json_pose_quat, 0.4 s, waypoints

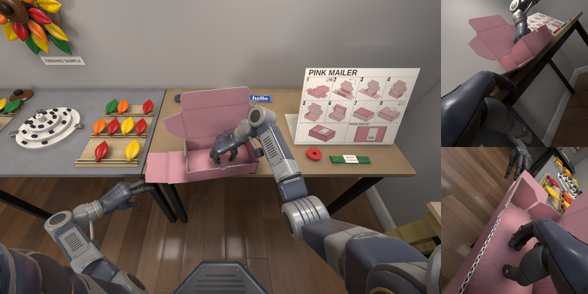R 521 -14 818, 7 2 -100, -12 99 1, 31, tips 15 23 124, 24 69 125, 7 70 125, -10 40 66, -21 39 59. L 393 288 764, 42 -48 -77, -50 59 -64, 78, tips 15 0 126, 24 -92 127, 6 -95 126, -9 -40 66, -21 -39 59. Base. Head 0 52. Camera 104 1 1433, 62 0 -79, 0 -100 0
{"right": {"position": [0.521, -0.014, 0.818], "rotation": [0.037, -0.061, 0.997, 0.007], "gripper": 0.031, "thumb": [0.015, 0.023, 0.124], "index": [0.024, 0.069, 0.125], "middle": [0.007, 0.070, 0.125], "ring": [-0.010, 0.040, 0.066], "little": [-0.021, 0.039, 0.059]}, "left": {"position": [0.393, 0.288, 0.764], "rotation": [0.121, -0.328, 0.882, -0.316], "gripper": 0.078, "thumb": [0.015, 0.000, 0.126], "index": [0.024, -0.092, 0.127], "middle": [0.006, -0.095, 0.126], "ring": [-0.009, -0.040, 0.066], "little": [-0.021, -0.039, 0.059]}, "base": [0.000, 0.000, 0.000], "head": [0.001, 0.909]}

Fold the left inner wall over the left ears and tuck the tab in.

{"right": {"position": [0.520, -0.015, 0.805], "rotation": [0.035, -0.062, 0.998, 0.002], "gripper": 0.030, "thumb": [0.015, 0.026, 0.124], "index": [0.024, 0.072, 0.126], "ring": [-0.010, 0.040, 0.065], "little": [-0.020, 0.039, 0.059]}, "left": {"position": [0.408, 0.283, 0.828], "rotation": [0.084, -0.296, 0.918, -0.249], "gripper": 0.054, "thumb": [0.015, -0.013, 0.125], "index": [0.024, -0.080, 0.126], "middle": [0.006, -0.075, 0.126], "little": [-0.021, -0.038, 0.059]}}
